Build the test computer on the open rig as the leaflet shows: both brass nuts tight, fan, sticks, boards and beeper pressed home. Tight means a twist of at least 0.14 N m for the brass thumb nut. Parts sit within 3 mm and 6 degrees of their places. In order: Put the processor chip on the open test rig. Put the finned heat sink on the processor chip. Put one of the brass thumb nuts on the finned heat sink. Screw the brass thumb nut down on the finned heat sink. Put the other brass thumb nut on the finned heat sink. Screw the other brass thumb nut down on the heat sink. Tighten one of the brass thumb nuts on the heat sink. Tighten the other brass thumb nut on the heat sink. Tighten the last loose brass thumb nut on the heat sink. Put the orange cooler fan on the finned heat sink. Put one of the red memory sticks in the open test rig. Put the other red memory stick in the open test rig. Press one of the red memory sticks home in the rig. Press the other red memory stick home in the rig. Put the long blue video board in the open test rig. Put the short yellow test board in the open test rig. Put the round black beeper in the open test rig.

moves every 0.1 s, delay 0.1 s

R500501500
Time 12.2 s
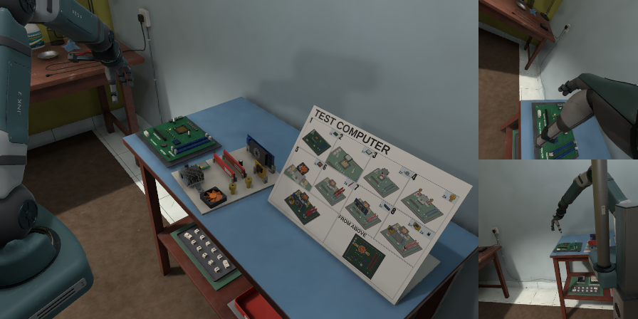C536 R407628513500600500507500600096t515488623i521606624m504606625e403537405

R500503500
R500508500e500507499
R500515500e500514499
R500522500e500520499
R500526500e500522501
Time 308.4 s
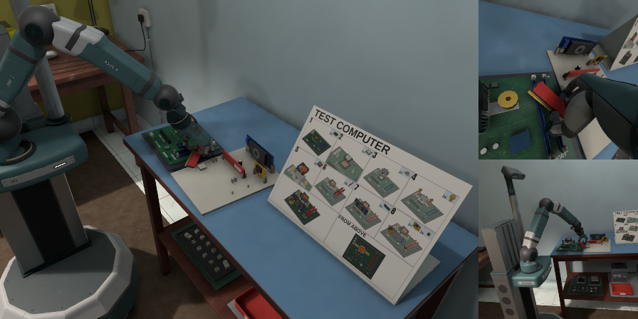C536 R464678500482595524593524473016t516525606i517568607m507544569e373571487

Rt501506498i500494498m500500497
Rm500500497
R500501500
R500500500t501504499i501496500m500501498
R500499500t501503499i500497500m500501499
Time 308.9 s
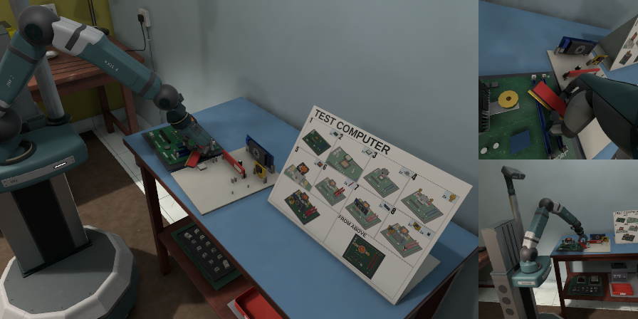C536 R464678500482595524593525473015t517526606i517568607m506544565e373571487

R500498500
R500496500t500502499m500500501
R500494500
R500489500
R500484499m500500501
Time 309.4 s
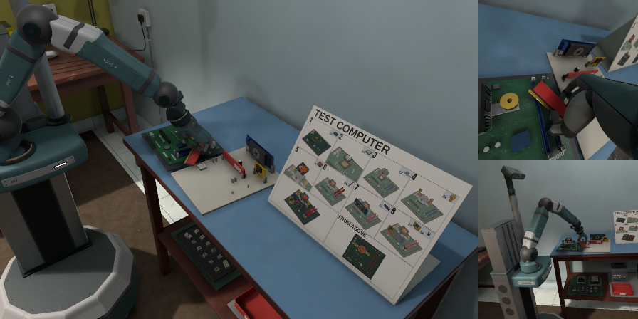C536 R464676500482595524593524473016t517525606i517568608m506545565e372571487

R500477499
R500475500
R500483500
R500494500
hold
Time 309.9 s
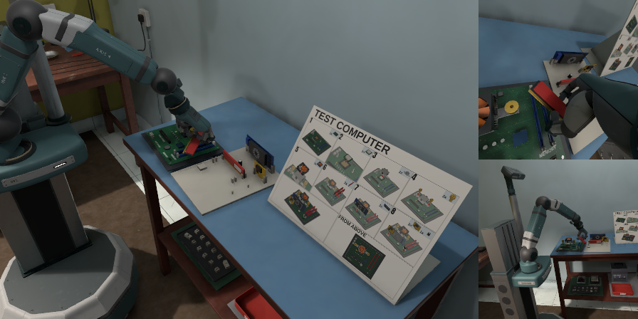C536 R464665500482595524593524473016t517525606i517568608m506545566e368568486

hold
R486495506504510505500
R473489511508520511500
R468487513509525513500t500503499
R469489514508526513500
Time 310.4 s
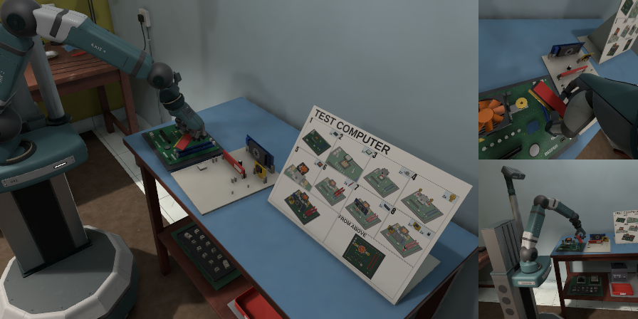C536 R457662503479591535584536458016t517525606i517568608m506545566e364566487

R471493514506526513500
R473495513505526514500
R476498512504526514500
R477501512502527513500m500499501
R477502512500527513500
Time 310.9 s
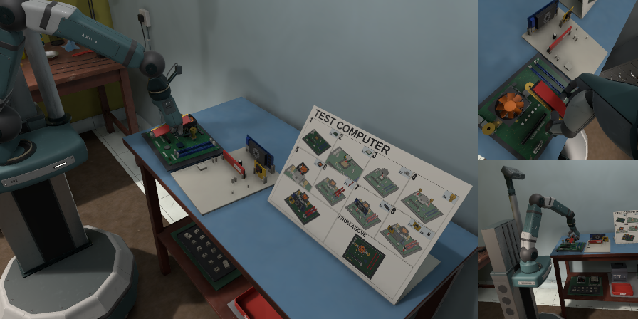C536 R442659511480582554545557431016t517525606i517568608m506545566e358562488

R478503512499526513500
R479503512497526513500m500500501
R478503512495527513500
R477503513494526512500
R477503513492526511500
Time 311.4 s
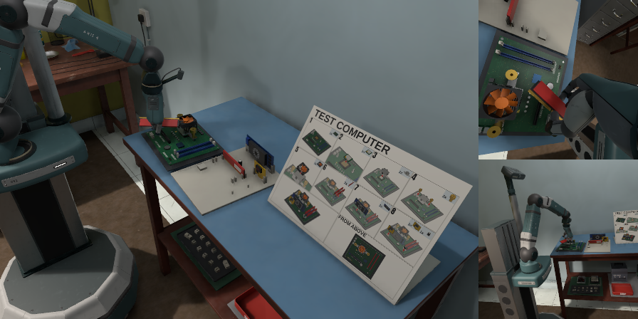C536 R431659517491581558493557418016t517525606i517568608m506544567e356562491

R477502514490525511500
R477502514488525511500
R477504514486524510500
R475507514484523509500
R474512513484519507500
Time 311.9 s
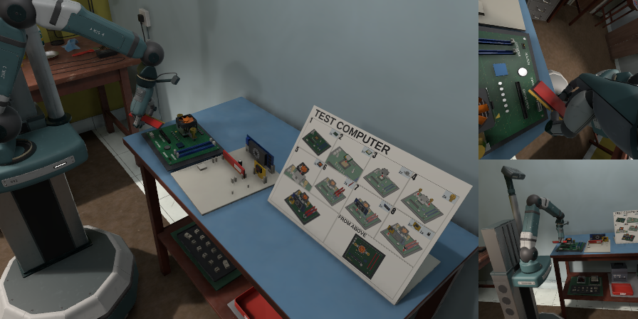C536 R417662525499592538443531424016t517525606i517568608m506544567e358564498

R475516512486515505500
R477519509488511503500
R480520506491507502500m500500499
R482521504493505502500
R483520504494504501500
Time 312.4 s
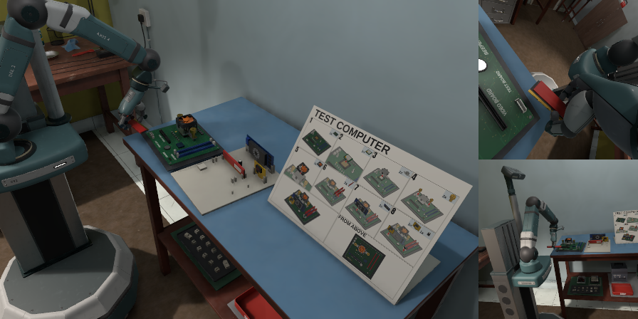C536 R406670530499598520429513431016t517525607i517568608m506544567e360566504

R483520505494503501500
R484519505494502501500
R490513502
R496505500499501500500
hold
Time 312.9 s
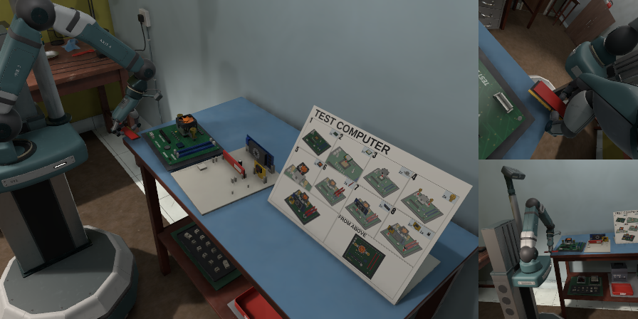C536 R398678531498599511425506434016t517525607i517568608m506544566e361569509

hold
hold
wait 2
R501501499
hold
hold
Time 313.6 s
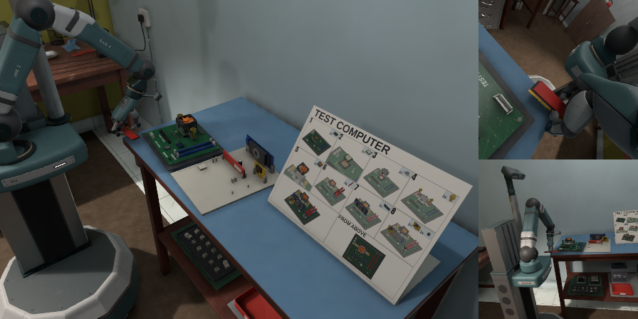C536 R399678531498599511425506434016t517525607i517568608m506544566e361569509

hold
R499506500
R500511500
R500511500
R500509500500500499500
